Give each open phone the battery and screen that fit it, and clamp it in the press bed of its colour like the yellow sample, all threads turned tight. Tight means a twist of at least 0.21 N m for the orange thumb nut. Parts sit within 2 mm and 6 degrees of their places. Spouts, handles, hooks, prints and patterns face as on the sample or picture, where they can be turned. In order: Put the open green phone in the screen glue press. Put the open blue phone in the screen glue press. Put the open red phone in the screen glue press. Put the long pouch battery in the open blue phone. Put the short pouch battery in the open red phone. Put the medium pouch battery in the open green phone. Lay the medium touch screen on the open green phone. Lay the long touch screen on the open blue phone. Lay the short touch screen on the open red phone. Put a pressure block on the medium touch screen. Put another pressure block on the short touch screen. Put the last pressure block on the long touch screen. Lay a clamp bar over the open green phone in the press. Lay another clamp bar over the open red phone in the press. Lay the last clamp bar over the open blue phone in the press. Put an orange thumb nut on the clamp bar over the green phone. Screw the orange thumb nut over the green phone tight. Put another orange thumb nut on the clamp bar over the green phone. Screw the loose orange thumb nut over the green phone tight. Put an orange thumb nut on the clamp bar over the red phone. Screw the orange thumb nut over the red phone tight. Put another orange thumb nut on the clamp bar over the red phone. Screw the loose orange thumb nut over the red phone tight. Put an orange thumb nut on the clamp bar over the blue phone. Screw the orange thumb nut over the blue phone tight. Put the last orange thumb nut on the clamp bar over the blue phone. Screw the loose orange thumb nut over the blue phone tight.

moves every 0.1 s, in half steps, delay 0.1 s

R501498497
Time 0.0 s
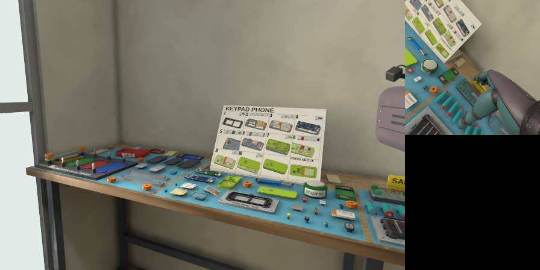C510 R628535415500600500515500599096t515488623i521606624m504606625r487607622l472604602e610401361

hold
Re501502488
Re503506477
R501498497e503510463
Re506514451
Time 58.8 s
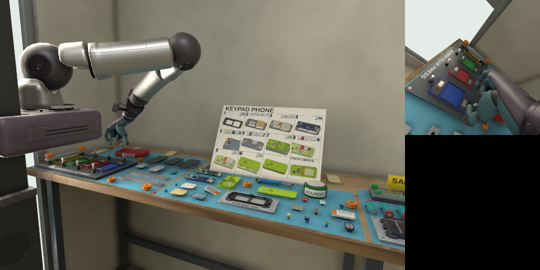C510 R409562508500600500409500541030t516516608i516578609m506543574r490540566l479539560e483478433

R646500478t500503499i500498499m500500499r500500499l500500499
R644506479t501500498i500501499m500500502r500500501l500500501e511534418
R640516478l500500501
R621530482t500499499m500500501r500500501
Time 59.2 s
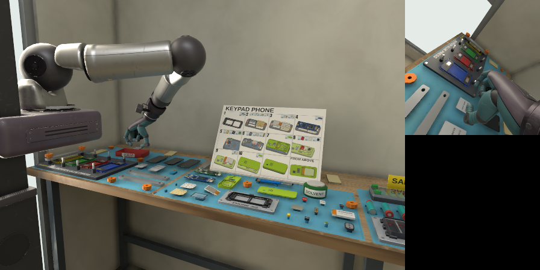C510 R432563505500600500409500541026t516518607i516576608m506543573r490540565l479539559e486483418

R591542487
R558544491
R531538495
R514526496
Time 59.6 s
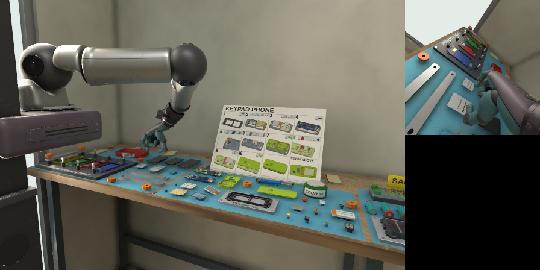C510 R448568503499600500409499541028t516517606i516577608m506543574r490540566l479539560e487489412

hold
R499506498
hold
hold
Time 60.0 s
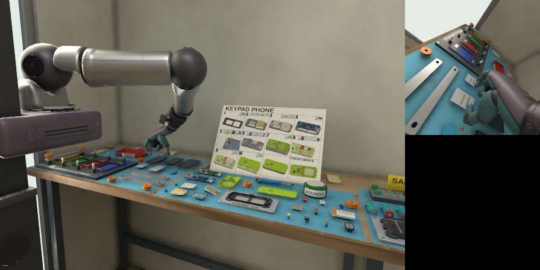C510 R450571502500600500409500541028t516517606i516577608m506543574r490540566l479539560e487491412

hold
hold
hold
R498498501
hold
hold
R497500499
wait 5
R499508498
R498520496502500499500
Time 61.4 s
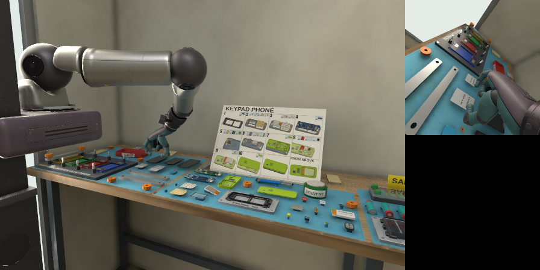C510 R450572502500600500409500541028t516517606i516577608m506543574r490540566l479539560e487491412

R498540496e499530503
R498558496e499538503
R498560496500502500500e498542505
R497554499
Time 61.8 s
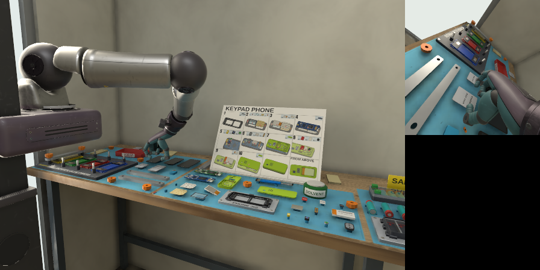C510 R450576502500600500409500541028t516517606i516577608m506543574r490540566l479539560e487494412

R497538499
R499524498
R499514498
hold
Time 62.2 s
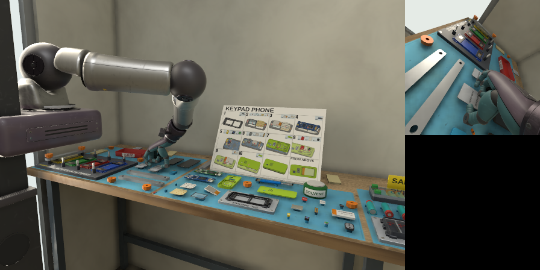C510 R449584502500600500409500542028t516517606i516577608m506543574r490540566l479539560e486498413

hold
hold
hold
Rt501505500i501495500
hold
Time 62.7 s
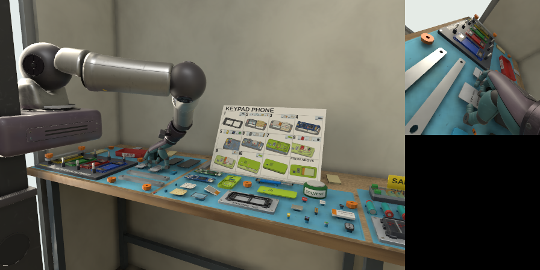C510 R450585502500600500409500542027t516517606i516577608m506543574r490540566l479539560e486499413

Ri501495500
Rt500502500i500495500
Rt500499499i500498499
Rt499502499i500496499m500500497r500500497l500500498
Rt500505498i501496498l501500497
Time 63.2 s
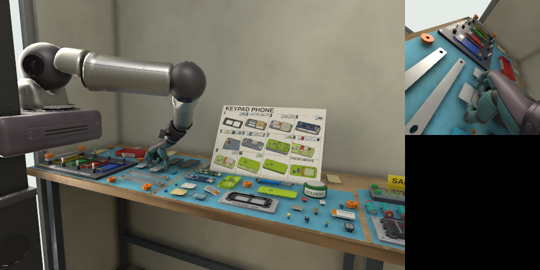C510 R450584502500600500409500542023t517519607i517572608m506543574r490540566l479539560e486499413

Rt500505499m500500497r500500497
Rt501506498i501494498m500500497r500500497l501501497
Rm500500497r500500497
R497494499m500500497r500500497l500500498
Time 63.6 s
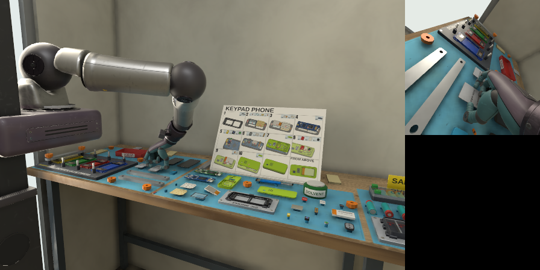C510 R450585502500600500409500542022t517520607i517572608m506544570r490540562l479540556e486499413

R497488499m500500497r500500497l500500498
R497476499
R499462498i501493498m500500497r500501497l500501498
R493440499
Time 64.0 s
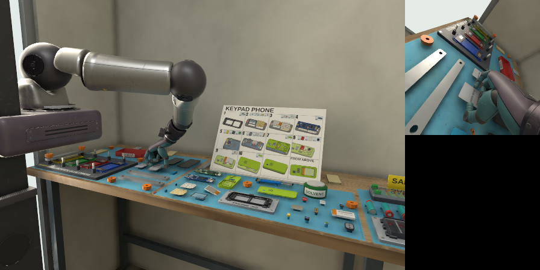C510 R450583502500600500409500542022t517520607i517572608m506544566r490540559l479540553e486498413

R481412498e502450490
R455398498t499506498m500501498r499501499l500501499
R420400497
R387422498
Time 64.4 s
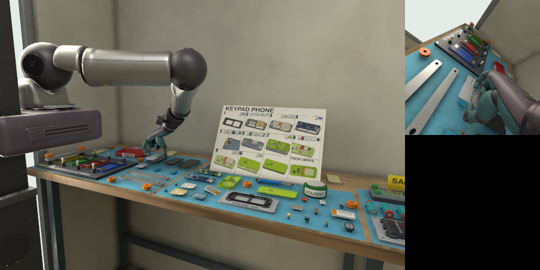C510 R446570502500600500409500542022t517520606i517572608m506544564r490541557l478541552e487491412

R363452498r500502499e495448542
R350476498e493460558
R344492496
R344508496
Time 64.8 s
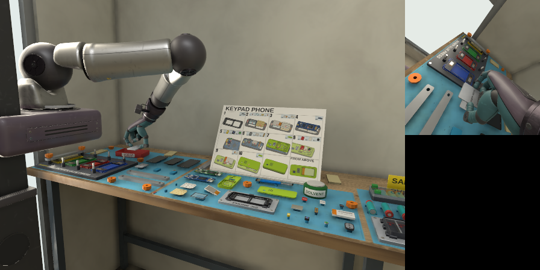C510 R426563502500600500409500542023t517521606i517573608m506545563r490543556l478542551e486482417

R349526496
R375548495
R415568497e480510586
R454574497e490530555
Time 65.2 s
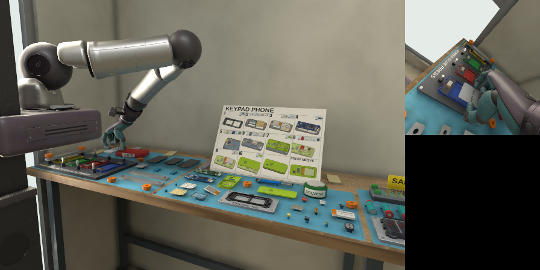C510 R405567502501600500409501542023t516521606i517573608m506545563r490543556l478542551e483476432

R480564496
R494542496
R499522498
hold
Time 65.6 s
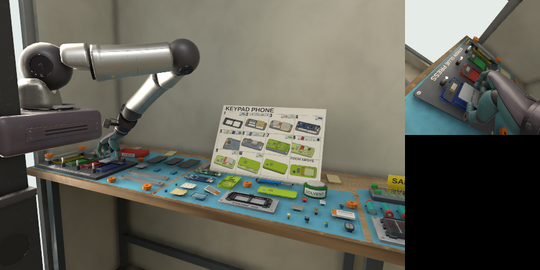C510 R401576502500600500409500542023t516521606i517573608m506545563r490543556l478542551e481480440

hold
hold
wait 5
R498506496
R498512496500498500500
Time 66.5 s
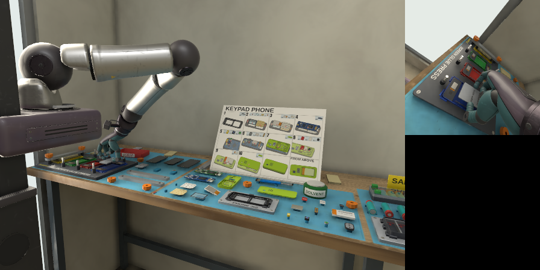C510 R401577502500600500409500542023t516521606i517573608m506545563r490543556l478542551e481481440

R498522496
R499524498
R499522498
R500518500
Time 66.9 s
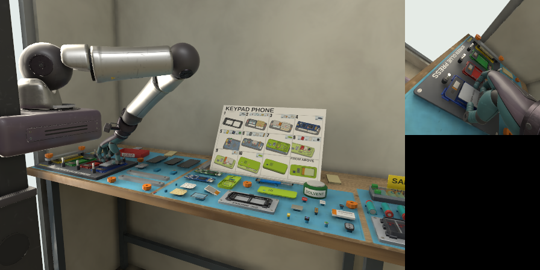C510 R401580502500600500409500541023t516521606i517573608m506545563r490543556l478542551e481483440

hold
hold
hold
hold
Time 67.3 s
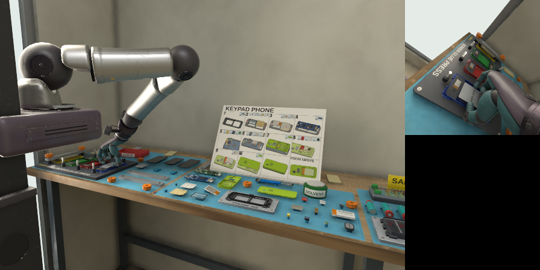C510 R401582502500600500409500541023t516521606i517573608m506545563r490543556l478542551e481484441

hold
Rt500503499i500496499
Rt500501500i500499500
Rt500498500i500502500
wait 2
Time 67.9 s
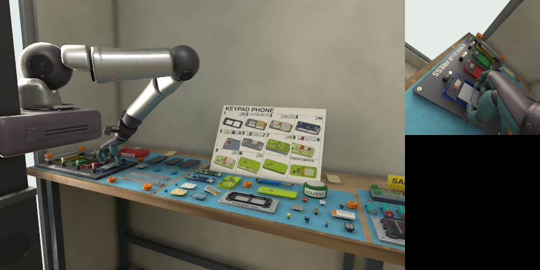C510 R401582502500600500409500541024t516520607i517573608m506545563r490543556l478542551e481484441

hold
hold
hold
Ri500501500
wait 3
R499490498
R499476498
R499448498m500499502r500499502l500499501
R504422498m500499506r500498504e505458472
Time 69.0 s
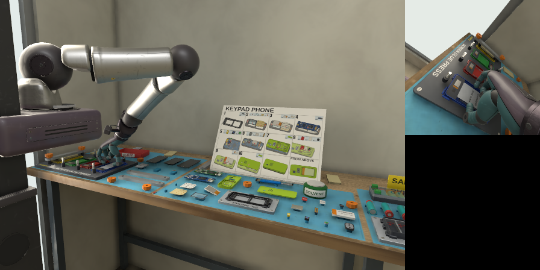C510 R401581502500600500409500541026t517519606i517575608m506545563r490543556l478542551e481483441

R527404505m500498507r500497505l501498505e509462452
R553402511m500500506r500499506l501499504e514476434
R590424523m500500505r500500504e519502426
R614452529m500501504r500501503l500500502e519526430
